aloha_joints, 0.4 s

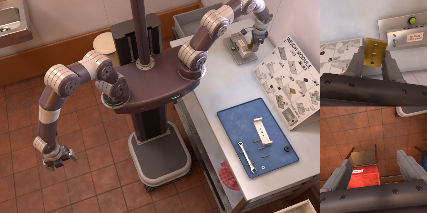R joints 60 13 39 95 0 33 -60, 237 -498 244, 0 0 -100, 0 100 0, 94. L joints 105 42 26 74 0 39 -36, -57 631 182, 0 -1 -100, -93 37 -1, 37. Torso joints 888. Base. Camera 824 -224 1496, -48 15 -87, 37 93 -4
[1.829, 0.728, 0.454, 1.298, -0.001, 0.674, -0.635, 0.40, 1.050, 0.231, 0.676, 1.666, 0.000, 0.571, -1.050, 1.00, 0.888, 0.000, 0.000, 0.000]

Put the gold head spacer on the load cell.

[1.930, 0.824, 0.371, 1.160, 0.003, 0.793, -0.455, 0.00, 1.050, 0.230, 0.676, 1.667, 0.000, 0.570, -1.049, 1.00, 0.888, 0.000, 0.000, 0.000]
